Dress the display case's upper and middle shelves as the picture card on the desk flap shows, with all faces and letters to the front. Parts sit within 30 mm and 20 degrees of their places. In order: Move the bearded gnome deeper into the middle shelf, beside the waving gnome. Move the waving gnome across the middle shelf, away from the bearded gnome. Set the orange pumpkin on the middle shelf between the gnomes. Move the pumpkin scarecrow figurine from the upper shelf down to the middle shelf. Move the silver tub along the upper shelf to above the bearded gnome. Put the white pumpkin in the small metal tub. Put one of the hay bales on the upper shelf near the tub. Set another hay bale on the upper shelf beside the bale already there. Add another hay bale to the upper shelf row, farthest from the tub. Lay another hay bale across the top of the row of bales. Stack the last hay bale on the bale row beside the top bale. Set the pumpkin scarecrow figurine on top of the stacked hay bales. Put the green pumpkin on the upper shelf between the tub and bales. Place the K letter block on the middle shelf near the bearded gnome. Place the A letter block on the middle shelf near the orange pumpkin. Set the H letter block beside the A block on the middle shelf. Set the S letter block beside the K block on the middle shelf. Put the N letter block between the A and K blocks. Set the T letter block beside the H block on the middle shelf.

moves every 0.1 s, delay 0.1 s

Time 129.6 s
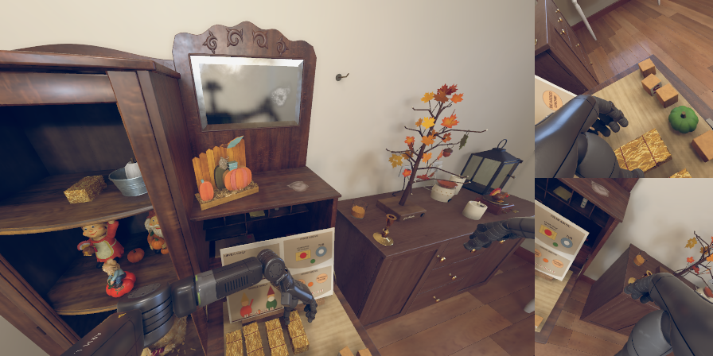C526 R605569301500600500494500600096t515488623i521606624m504606625r487607622l472604602e634547210 L525665328494596472403488480059t515490625i521417625m504416625r488416621l473414609e436606304

L499499500
hold
hold
L496509499500498500500e498501498
L494520497500497500500e497505495
L493527496500497500500
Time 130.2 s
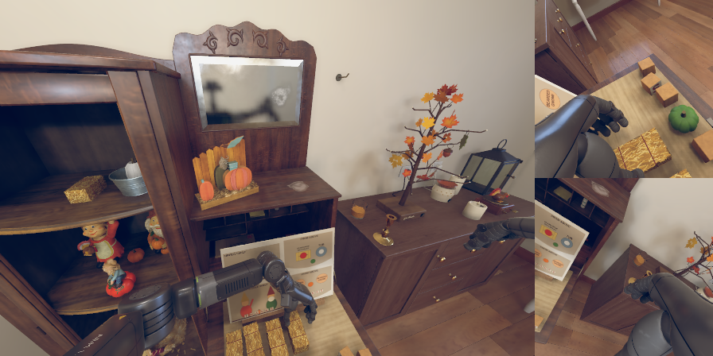C526 R605569301500600500494500600096t515488623i521606624m504606625r487607622l472604602e634547209 L525666328494596472403488480059t515490625i521417625m504416625r488416621l473414609e436606304

L496526496
L498522497
L500517497
L499510498
hold
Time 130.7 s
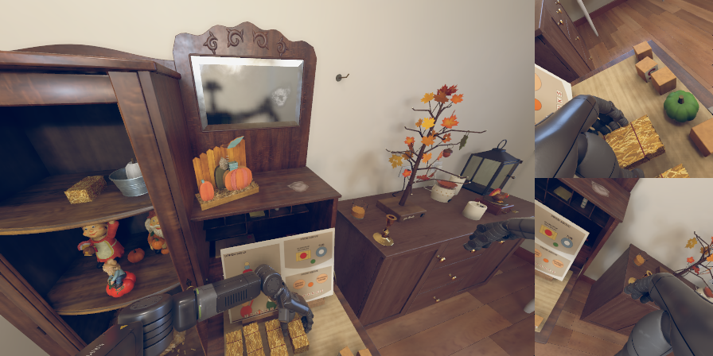C526 R605569301500600500494500600096t515488623i521606624m504606625r487607622l472604602e635547209 L524678327495596472403488477059t515490625i521417625m504416625r488416621l473414609e437611300

hold
hold
hold
Lt500495500i500505500m500506500r500506500l500506500
Lt500489500i500511500m500511500r500511500l500511500
Lt500497500i500502500m500501500r500506500l499505500
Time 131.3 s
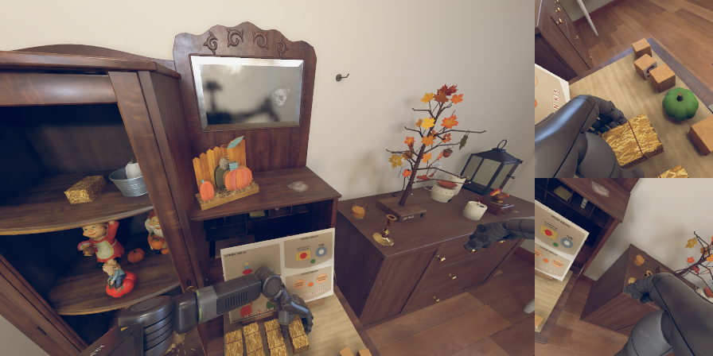C526 R605569301500600500494500600096t515488623i521606624m504606625r487607622l472604602e635547209 L524679327495596472403488477053t515487625i521419626m504419626r488419621l473418609e437611300

Lt501493499i500503499m500501499r500504500l499503500
Lt501486498i500504499m500501499r500501500
Lt501486498i500507499m500503499r500502500l500501500
Lt500486498i499509500m500505500l500502500
Li499509499l500502500
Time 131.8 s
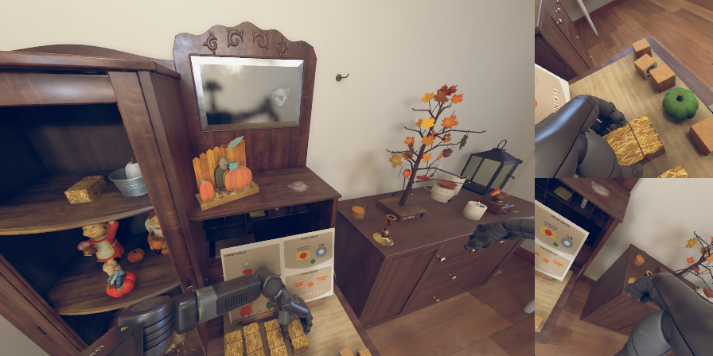C526 R605569301500600500494500600096t515488623i521606624m504606625r487607622l472604602e635547209 L524679327495596472403488477046t516483624i521422625m504421625r488422622l472423609e437611300

L500495500r500503499l500502500
L499487500m500504499
L499481500t499486498i500508499
L499480500
L500485500
